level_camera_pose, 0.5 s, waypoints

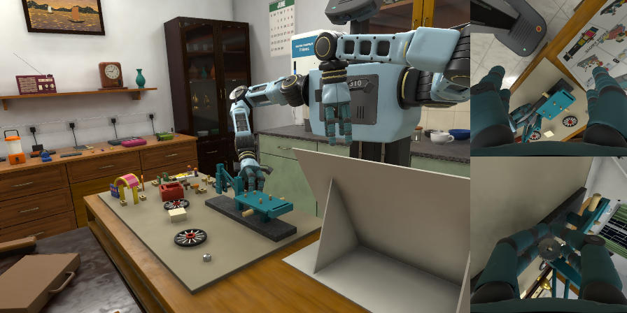R 38 343 903, 6 58 -81, 38 -77 -52, 1, tips 19 -8 130, 19 9 129, -19 25 131, -19 -22 131. L 257 142 772, 7 100 -2, -21 0 -98, 112, tips 19 66 131, 19 -66 131, -19 -66 131, -19 66 131. Base. Camera 404, -1 23 97, 100 6 0
R509586476506558419538423448001t500500500i500500500m500500500r500500500 L564536443507600498479500402112t500500500i500500500m500500500r500500500 B500500500

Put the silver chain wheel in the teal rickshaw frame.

R506586474506558419538423448000i500501500m500495499r500505499
